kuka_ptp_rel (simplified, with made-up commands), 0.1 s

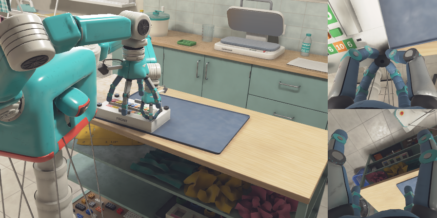R joints 129 58 -95 102 -50 87 154, 391 -150 367, 0 0 -100, 0 100 0, 126, tips 0 -73 123, 72 0 123, 0 72 123, -72 0 123. L joints 73 93 -91 138 -99 66 77, 298 357 79, 0 1 -100, 96 28 1, 19, tips 0 16 122, 16 0 122, 0 -16 122, -16 0 122. Torso joints 447. Base. Camera 695 -1026 756, -22 89 -40, 97 25 4

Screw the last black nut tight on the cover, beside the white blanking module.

L: PTP_REL {A1 -0.27, A2 0.22, A3 0.24, A4 -0.18, A5 0.50, A6 -0.36, A7 -12.51}
L: GRIP(4.0)
